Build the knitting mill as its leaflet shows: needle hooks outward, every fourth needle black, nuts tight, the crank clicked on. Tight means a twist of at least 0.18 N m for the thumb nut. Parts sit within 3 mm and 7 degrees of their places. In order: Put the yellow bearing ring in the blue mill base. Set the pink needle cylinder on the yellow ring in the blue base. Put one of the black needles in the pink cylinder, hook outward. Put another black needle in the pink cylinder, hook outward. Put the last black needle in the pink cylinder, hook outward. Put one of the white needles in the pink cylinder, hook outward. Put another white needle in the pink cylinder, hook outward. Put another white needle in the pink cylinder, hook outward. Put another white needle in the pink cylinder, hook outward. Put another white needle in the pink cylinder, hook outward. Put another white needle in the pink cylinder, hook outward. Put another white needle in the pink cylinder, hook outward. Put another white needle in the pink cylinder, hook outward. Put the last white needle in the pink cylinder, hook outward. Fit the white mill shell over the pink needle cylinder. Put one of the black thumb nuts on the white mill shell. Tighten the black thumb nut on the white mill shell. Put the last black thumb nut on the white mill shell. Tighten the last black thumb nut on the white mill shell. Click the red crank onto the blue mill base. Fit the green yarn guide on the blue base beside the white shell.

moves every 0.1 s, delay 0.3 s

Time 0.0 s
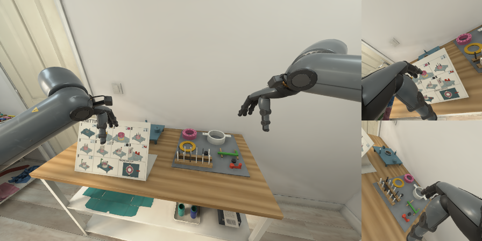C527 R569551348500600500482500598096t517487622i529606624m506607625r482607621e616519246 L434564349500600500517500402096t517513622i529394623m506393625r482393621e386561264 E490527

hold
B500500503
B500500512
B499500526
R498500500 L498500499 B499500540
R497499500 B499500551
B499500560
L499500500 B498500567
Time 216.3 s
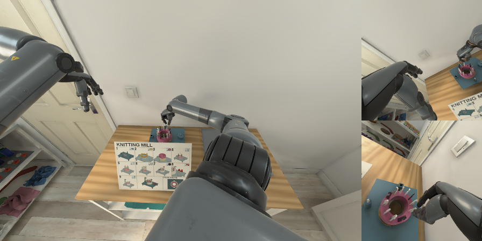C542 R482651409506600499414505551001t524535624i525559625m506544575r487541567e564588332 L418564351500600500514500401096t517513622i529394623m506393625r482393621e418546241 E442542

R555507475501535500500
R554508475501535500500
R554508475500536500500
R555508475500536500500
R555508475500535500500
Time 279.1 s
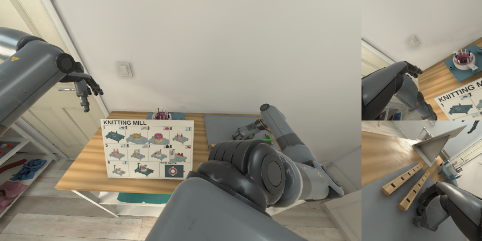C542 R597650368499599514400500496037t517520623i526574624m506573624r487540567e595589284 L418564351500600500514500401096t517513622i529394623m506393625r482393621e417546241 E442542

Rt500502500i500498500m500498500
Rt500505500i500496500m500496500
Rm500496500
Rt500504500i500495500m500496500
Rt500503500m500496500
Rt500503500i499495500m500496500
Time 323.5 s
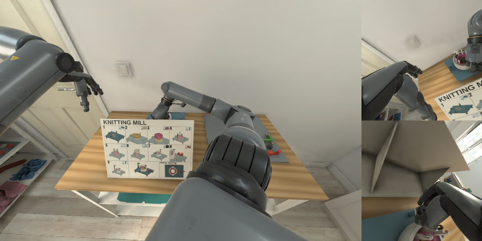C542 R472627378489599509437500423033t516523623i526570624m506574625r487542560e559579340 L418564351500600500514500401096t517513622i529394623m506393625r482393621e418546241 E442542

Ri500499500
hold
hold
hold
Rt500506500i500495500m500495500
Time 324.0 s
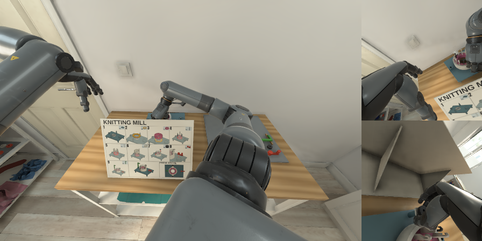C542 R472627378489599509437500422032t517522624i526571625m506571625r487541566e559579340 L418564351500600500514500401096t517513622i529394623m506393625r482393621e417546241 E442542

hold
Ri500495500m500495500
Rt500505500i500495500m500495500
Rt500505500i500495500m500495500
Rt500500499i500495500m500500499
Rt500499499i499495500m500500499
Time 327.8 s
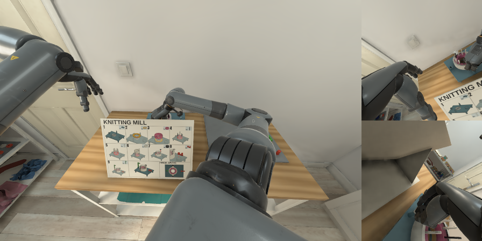C542 R472627378496599514403499477019t517529623i525563625m506568625r486543556e572577333 L418564351500600500514500401096t517513622i529394623m506393625r482393621e417546241 E442542

Rt500488500i501515499m500511499r500499505
Rt499491500m500507499r500499505
Ri500505500m500502500r500499505
Rr500499505
Ri500498501m500499500r500499504
Rm500499500
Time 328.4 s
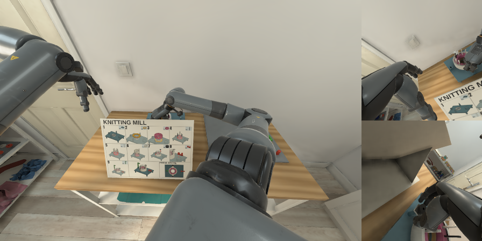C542 R472627378496599514403500477043t517518623i526578624m506578624r487541562e572577332 L418564351500600500514500401096t517513622i529394623m506393625r482393621e417546241 E442542

hold
R499500501500492500500
R498499502500478500500
R496499505500477500500
R492500508499487500500
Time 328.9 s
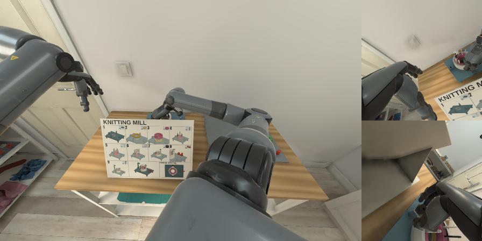C542 R472627378495599513405500468042t517518623i526576625m506576625r487540566e571578333 L418564351500600500514500401096t517513622i529394623m506393625r482393621e417546241 E442542

R490500505
R490499496
R495499489
R502500485
R503500484t502502500
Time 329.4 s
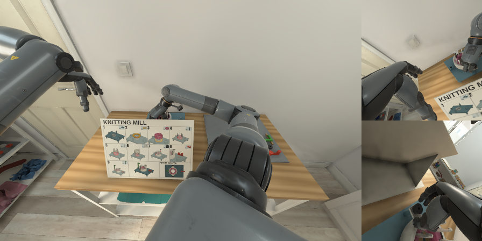C542 R468627379493599511412499452042t517518623i526576625m506576625r487540566e563578338 L418564351500600500514500401096t517513622i529394623m506393625r482393621e418546241 E442542

R498499483t503504500
R496499483t503506500
R500500485t503508500
R508500495t502509500
R515500511t500503500
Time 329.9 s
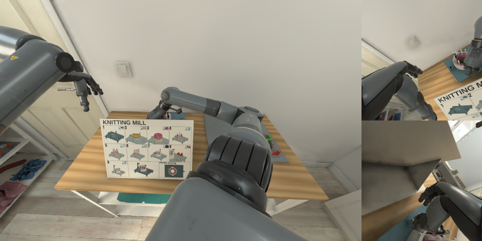C542 R468627372493599512412500452047t517512624i526576625m506576625r487540566e566578336 L418564351500600500514500401096t517513622i529394623m506393625r482393621e417546241 E442542

R510500523t499499500e497495504
R496500528e484497512
R489500522t499498500
R492500510
hold
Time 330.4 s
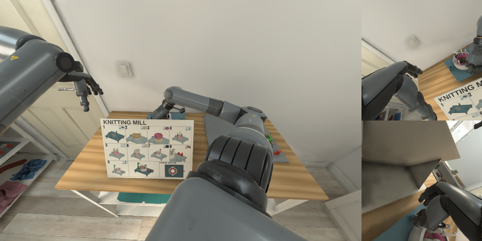C542 R470627380493599512412499452041t517518624i526576625m506576625r487540566e565577337 L418564351500600500514500401096t517513622i529394623m506393625r482393621e417546241 E442542

R501499499
hold
hold
hold
hold
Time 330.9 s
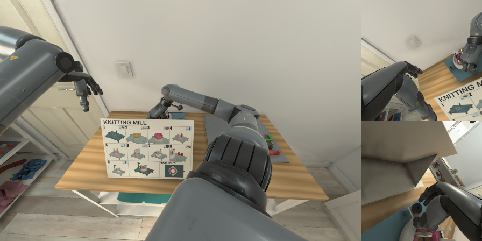C542 R469626381493599512412499452042t517518624i526576625m506576625r487540566e563578338 L418564351500600500514500401096t517513622i529394623m506393625r482393621e417546241 E442542

hold
hold
R505499495501500500500t500505500i500495500m500495500
R509498491501499500500t501512498i500494499m500494499r500500499
R507498493501490500500t500502500i500498500m500498500r500500501
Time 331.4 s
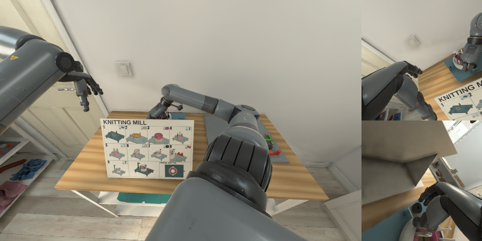C542 R469626381493599512412499452042t517518624i526576625m506576625r487540566e563578338 L418564351500600500514500401096t517513622i529394623m506393625r482393621e417546241 E442542

R503499497500479499500t500506499i500496499m500496499r500500501
R501500500500475499500t501517496i499490498m500491498r500500498
R500501501500476500500t500504500i500497500m500498500r500500499
R500501500499485500500t499493501i500503501m500503501r500500501
Rt499490501i501506501m500505501r500500502
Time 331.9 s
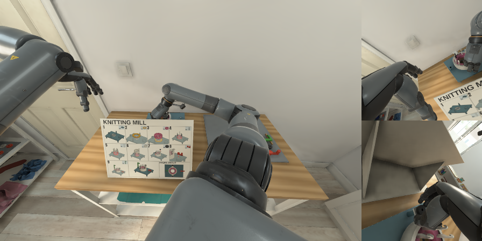C542 R472626379490599511430501429019t518530622i525566623m506567623r487540566e561577339 L418564351500600500514500401096t517513622i529394623m506393625r482393621e417546241 E442542

R499499499500499500500t499492501r500500501
Rt500498500i500501500
R500500500
hold
Rt500501500
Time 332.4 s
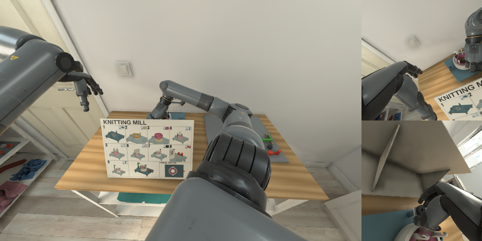C542 R472626379489599509437500422034t517521624i526571625m506571624r487540567e558578341 L418564351500600500514500401096t517513622i529394623m506393625r482393621e417546241 E442542

hold
Rt500505500i500495500m500496500
hold
Rt500504500i500495500m500495500
Rt500503500i500495500m500495500
Rt500503500i500495500m500496500
Rt500498500i500495500m500495500
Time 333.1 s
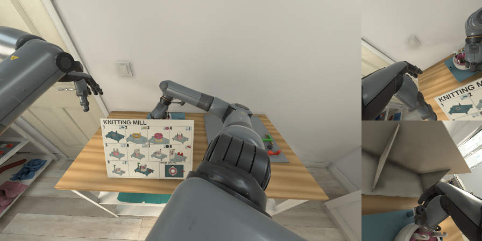C542 R472626379489599509437500422025t517526623i525567625m506568624r487540567e558578341 L418564351500600500514500401096t517513622i529394623m506393625r482393621e417546241 E442542

Rt500499500i500499500m500500501
Rt501512497i500494498m500495498r500500498
Rt502525492i499488496m500490495r500500497
Rt503533487i499484493m500485492r500500497
Rt503531488i499484494r500500497
Ri499483494m500485493r500500497
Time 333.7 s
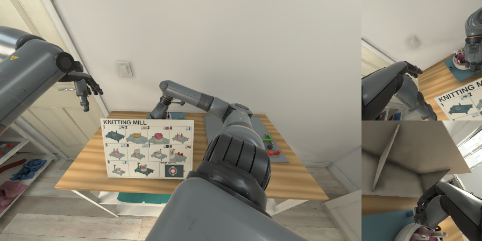C542 R472626378489599509437500422018t517528623i525562625m506563624r487540565e558578341 L418564351500600500514500401096t517513622i529394623m506393625r482393621e417546241 E442542

R500499500500503500500r500500497
R500499500500508500500r500500497
R499500500500511500500
R499500500500512500500t504531488r500501497
R499499500501512500500
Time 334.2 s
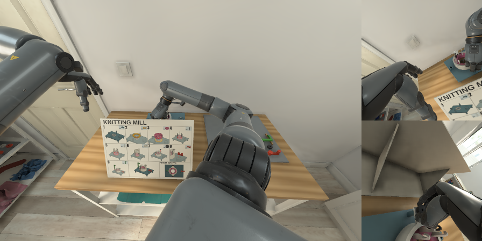C542 R472626378490599509433500426016t516529623i525561624m506563624r487540561e559578340 L418564351500600500514500401096t517513622i529394623m506393625r482393621e418546241 E442542

R499500500501513500500
R499500500500513500500r500501499e510494496
R500500500500512500500
R499500501500512500500
R499500501500513501500
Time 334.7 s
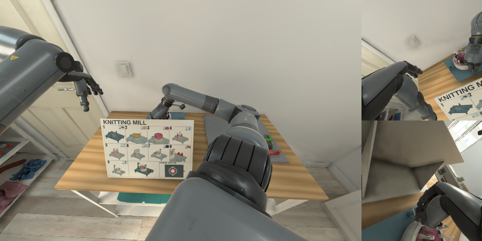C542 R471626378493599512416500446016t516529623i525561624m506563624r487542557e565577338 L418564351500600500514500401096t517513622i529394623m506393625r482393621e417546241 E442542

R499500501500513501500
R499500501500512500500
R499500501500512500500
R499500501501512500500
R500499501501510500500
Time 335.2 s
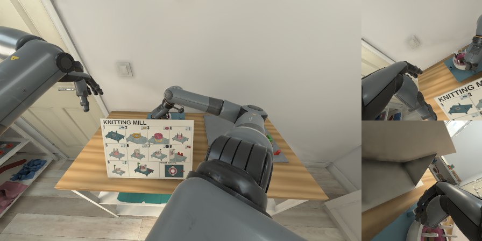C542 R471626378495599513407500464016t516529623i525561624m506563624r487542557e569576335 L418564351500600500514500401096t517513622i529394623m506393625r482393621e417546241 E442542

Rt505531488r500501499
hold
hold
R500500501500496500500t504524491i499488495m500489495
R500500501500492500500t501508498i500496499m500496499
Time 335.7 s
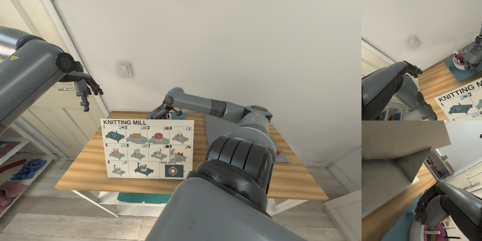C542 R471626378497599514403500477016t516529623i525561625m506563624r486543556e571575334 L418564351500600500514500401096t517513622i529394623m506393625r482393621e417546241 E442542

R500500501500489500500t500499500i500501500m500501500
R500500500500485500500t499499500
R501500500500478500500t499498500i500501500m500502500
R501500500500471500500t499498500i500502500m500502500
R501500501500468499500t499495500i501506500m500506500r500499502
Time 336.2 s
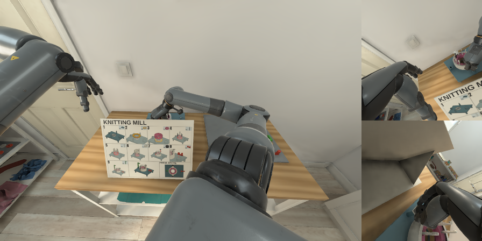C542 R471626378494599513409500458021t517527623i525564625m506564624r486543556e569576335 L418564351500600500514500401096t517513622i529394623m506393625r482393621e417546241 E442542

R501500501500470499500t499494500i501508499m500506500r500498506
R500500500500481500500t500497500i501506500m500504500r500497507
Ri500502500r500498506
Rr500500505
R501499499t500501500r500500503
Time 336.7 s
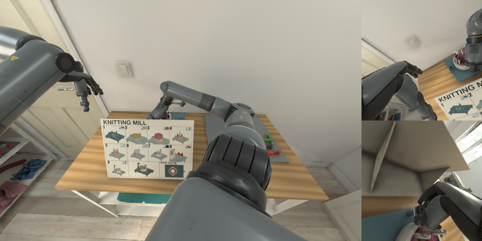C542 R472626378489599510437500422033t516521623i526572625m506571625r487540562e559577341 L418564351500600500514500401096t517513622i529394623m506393625r482393621e418546241 E442542

hold
R500500500r500500501
Rt500502500i500497500m500497500
Rt500504500i500495500m500495500
Rt500504500i500495500m500495500
Rt500504500i500495500m500495500
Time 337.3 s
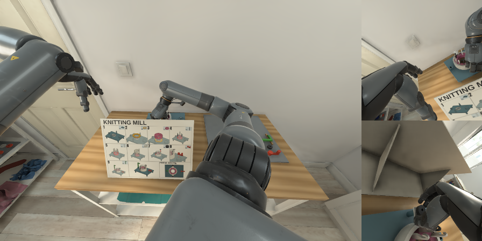C542 R472626378489599510437500422031t517523623i526571625m506570625r487540566e558577341 L418564351500600500514500401096t517513622i529394623m506393625r482393621e417546241 E442542

Rt500504500i500495500m500495500
Ri500495500m500498500
Rt500499500i500499500
Rt501512497i500494498m500494497r500500499
Rt502524492i499489496m500488495r500500497
hold
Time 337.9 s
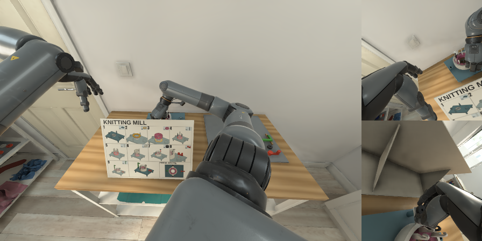C542 R472626378489599510437500422021t517526624i525564625m506564625r487540567e558577341 L418564351500600500514500401096t517513622i529394623m506393625r482393621e417546241 E442542

Ri499488496m500488495r500500497
Rt503522493r500500497
R500499500500501500500r500500497
R500500500500505500500r500500497
R500500500500510500500
R500499499500512500500t503523492r500501497
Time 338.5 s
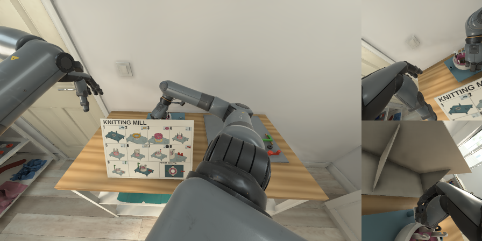C542 R472626378489599509436500423017t516529623i525562624m506563624r487540562e558577341 L418564351500600500514500401096t517513622i529394623m506393625r482393621e417546241 E442542

R499500499500512500500
R499500500500513500500
R500499500500513500500r500501498e510495496
R500500500500512500500t503525491i499487496m500487495
R499500500500512500500t504526490i499486495r500501499
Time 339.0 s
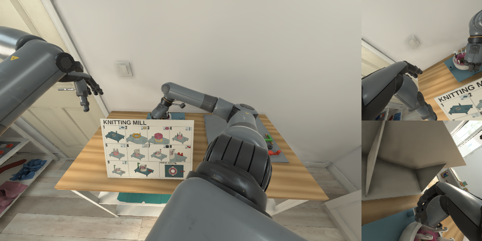C542 R471626378492599511422500438017t516529623i525562624m506563624r487541558e563577338 L418564351500600500514500401096t517513622i529394623m506393625r482393621e417546241 E442542

R499500500500512500500t504528489m500486494
R500500500500512501500
R499500500501513501500
R499500500500513500500
R499499500500512500500t504529488i499485494m500485493
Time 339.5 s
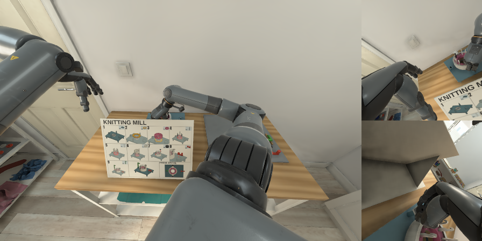C542 R471626378494599513410500457016t517530623i525562624m506563624r486542556e568575336 L418564351500600500514500401096t517513622i529394623m506393625r482393621e417546241 E442542

R499500500500511500500t504531487i499484494
R499500500500507500500
hold
Rm500484493
hold
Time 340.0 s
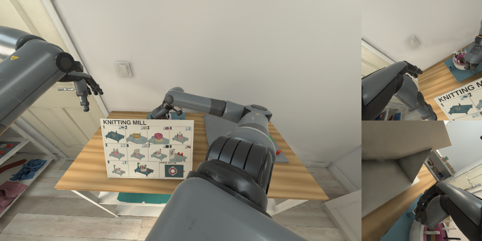C542 R471626378497599513403500477016t517530623i525562624m506563624r486542556e571575334 L418564351500600500514500401096t517513622i529394623m506393625r482393621e417546241 E442542

Rt503524492i499488496m500488495
Rt501508498i500496499m500496499
Rt500499500i500501500m500501500
R500500500t500499500i500501500m500501500
Rt500499500i500502500m500502500
Rt500499500i500502500m500502500
R500500500t500495500i501506500m500506500r500499502
Rt500489500i501512500m500511500r500499505
Rt500491500i501510500r500499505
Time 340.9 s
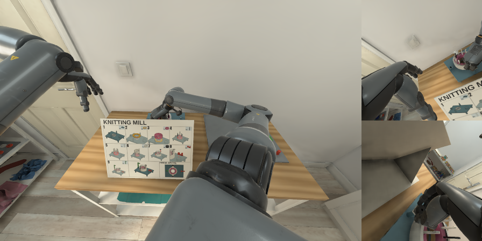C542 R471626378497599514403500477022t517526623i525565625m506565625r486542556e571575334 L418564351500600500514500401096t517513622i529394623m506393625r482393621e417546241 E442542

Rt500495500r500499506
Ri500501500r500499505
Rr500499504
hold
Rr500500501
